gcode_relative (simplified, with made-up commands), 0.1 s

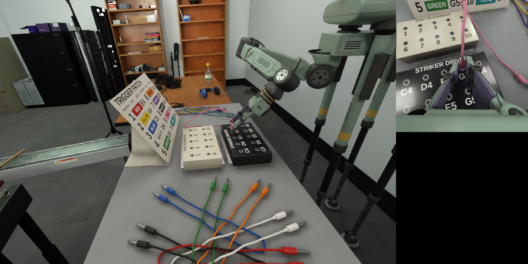R 595 291 89, 69 2 -73, 2 -100 0, 13. Base. Camera 579 1001 447, 22 -84 -49, -97 -22 -6

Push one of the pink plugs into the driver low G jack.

G91 G1 X0.0 Y0.2 Z-3.7 A0.3 B-0.1 C-0.3 S0.0
